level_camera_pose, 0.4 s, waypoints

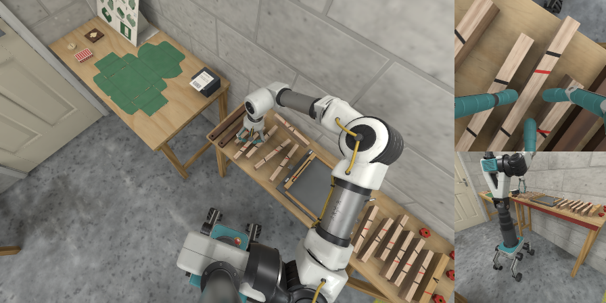R 103 899 415, 0 100 0, -74 0 67, 34, tips 0 -24 200, 21 12 200, -20 12 200. Base. Head 20 69. Camera 1784, 0 93 36, 100 0 0
R526725354500600500426500567034t500500500i500500500m500500500 B500500500 E500500

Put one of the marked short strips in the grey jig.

R525731354500600500426500567034t500501500i499500500
